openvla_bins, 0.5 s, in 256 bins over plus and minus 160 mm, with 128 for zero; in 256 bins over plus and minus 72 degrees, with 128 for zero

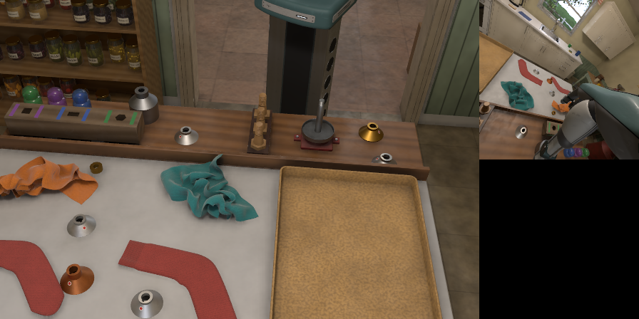R -79 -474 1450, 0 72 70, -54 59 -60, 72, tips 15 -12 123, 16 106 124, 6 44 74. Base. Camera 1163, 0 -72 -70

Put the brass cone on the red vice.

159 163 134 126 129 123 129 128 141 129 128 114 129 128 128 128 128 128 128
